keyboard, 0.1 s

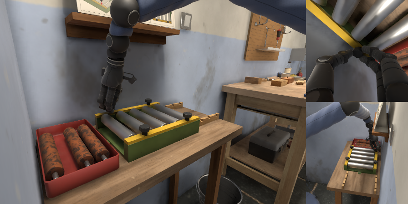R -174 200 642, -21 94 27, -25 22 -94, 20, tips 0 -22 175, 15 22 178, -15 18 176. Base. Camera 298, 1 27 96, 100 -2 0

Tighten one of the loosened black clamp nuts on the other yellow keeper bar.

> k2 e9 j2 x15
